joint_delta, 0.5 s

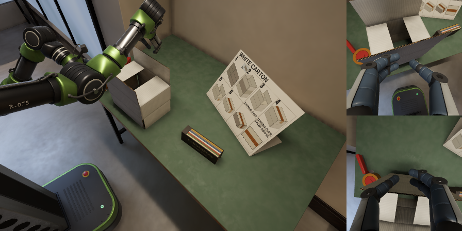R joints -18 55 55 41 -93 88, 754 72 297, 29 11 -95, 36 -93 0, 20, tips 0 -19 146, 12 18 147, -12 19 147. L joints -15 -3 138 40 -92 92, 486 42 293, 64 -17 -75, -25 -97 0, 20, tips 0 19 145, 12 -18 146, -12 -19 147. Torso joints 659. Base. Camera 359 -618 855, 35 47 -81, 80 -60 0

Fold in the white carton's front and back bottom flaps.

R497384661504507500499t500500500i500501500m500500500 L524441445531649345501t500501500i500499500m500500500 B500500500
